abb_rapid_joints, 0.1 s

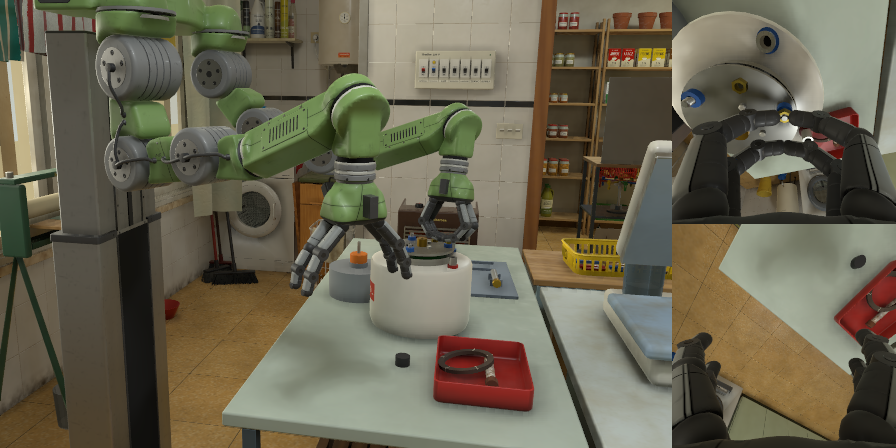R joints 23 -2 88 27 61 -149 -3, 506 -376 229, 0 1 -100, 76 66 0, 126, tips 19 -85 140, 18 85 140, -18 85 140, -18 -85 140. L joints -10 41 21 47 134 145 -65, 635 49 188, -6 -18 -98, 93 -38 1, 7, tips 19 12 130, 18 -12 130, -18 -5 130, -18 6 130. Torso joints 753. Base. Camera 646 -1235 503, -19 96 -21, 98 19 1
T_ROB_R: MoveAbsJ [23.0,-1.8,88.1,26.7,61.4,-149.1,-2.7], vmax, fine, tool0;
T_ROB_R: g_MoveTo 126.1;
T_ROB_R: Set_thumb [18.6,-85.2,139.8];
T_ROB_R: Set_index [18.4,84.8,139.8];
T_ROB_R: Set_middle [-18.4,85.1,139.8];
T_ROB_R: Set_ring [-18.4,-85.2,139.7];
T_ROB_L: MoveAbsJ [-10.2,41.5,21.2,47.2,134.1,144.6,-65.4], vmax, fine, tool0;
T_ROB_L: g_MoveTo 7.5;
T_ROB_L: Set_thumb [18.6,11.6,130.4];
T_ROB_L: Set_index [18.4,-11.8,130.4];
T_ROB_L: Set_middle [-18.4,-5.4,129.9];
T_ROB_L: Set_ring [-18.4,6.5,129.8];
Set_torso [752.7];
Set_base [0.0,0.0,0.0];

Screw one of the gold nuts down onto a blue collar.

T_ROB_R: Set_thumb [18.6,-84.7,139.8];
T_ROB_R: Set_index [18.4,85.0,139.9];
T_ROB_R: Set_middle [-18.4,84.9,139.8];
T_ROB_R: Set_ring [-18.4,-84.8,140.2];
T_ROB_L: MoveAbsJ [-10.8,43.5,25.3,36.6,130.8,145.7,-94.2], vmax, fine, tool0;
T_ROB_L: g_MoveTo 0.0;
T_ROB_L: Set_thumb [18.6,7.3,128.3];
T_ROB_L: Set_index [18.4,-5.8,127.3];
T_ROB_L: Set_middle [-18.4,-0.3,127.4];
T_ROB_L: Set_ring [-18.4,1.5,127.3];
Set_base [0.1,0.0,0.0];
